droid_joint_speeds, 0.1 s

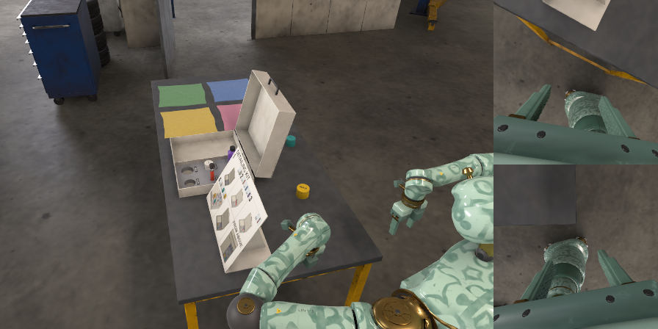R joints 109 50 -105 127 -116 97 -132, 380 -195 200, -1 0 -100, -4 -100 0, 71. L joints 88 59 -78 131 116 -113 108, 403 230 214, 18 0 -98, -1 -100 0, 79. Torso joints 333. Base. Camera -137 715 1160, 69 -38 -61, -47 -88 1

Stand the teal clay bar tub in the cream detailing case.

[0.00, 0.01, 0.00, 0.02, 0.00, 0.00, 0.01, 0.35, 0.01, 0.00, 0.00, 0.02, 0.01, 0.00, 0.02, 0.28, 0.000, -0.002, -0.087, 0.06]
